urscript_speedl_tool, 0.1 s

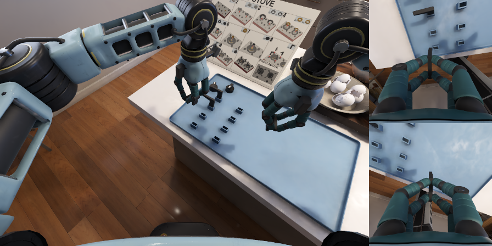R 232 349 249, 0 100 0, 97 0 -25, 1, tips 19 -7 130, 19 10 131, -19 8 131, -19 -9 130. L 19 369 359, -1 100 0, 64 0 -77, 1, tips 19 7 130, 19 -10 131, -19 -10 130, -19 7 130. Base. Head 0 55. Camera 525, 0 82 57, 100 0 0

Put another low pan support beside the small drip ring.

speedl(in_tool([0.000, 0.000, 0.000, 0.00, 0.00, 0.00]), a=5) # right
rq_move(255) # right
set_thumb([0.000, 0.000, 0.000]) # right
set_index([0.000, 0.000, 0.000]) # right
set_middle([0.000, 0.000, 0.000]) # right
set_ring([0.000, 0.000, 0.000]) # right
speedl(in_tool([0.000, -0.005, -0.059, -0.01, -0.01, -1.37]), a=5) # left
rq_move(255) # left
set_thumb([0.000, 0.000, 0.000]) # left
set_index([0.000, 0.000, 0.000]) # left
set_middle([0.000, 0.000, 0.000]) # left
set_ring([0.000, 0.000, 0.000]) # left
set_base([0.000, 0.000, 0.00])
set_head([0.00, 0.00])
